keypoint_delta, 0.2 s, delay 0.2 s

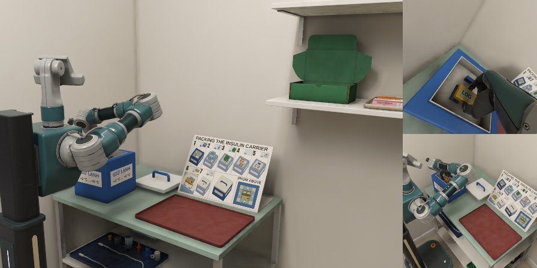R -465 488 1636, -1 100 -1, 49 1 87, 18, tips 15 24 124, 15 69 125, 6 45 63, -10 43 56, -22 42 50. Base. Camera 677, 0 22 98, 100 -2 0

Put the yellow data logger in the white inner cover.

R500511500508501513493500487t501512497i501489497m500499500r500499500l501499501 B500500500
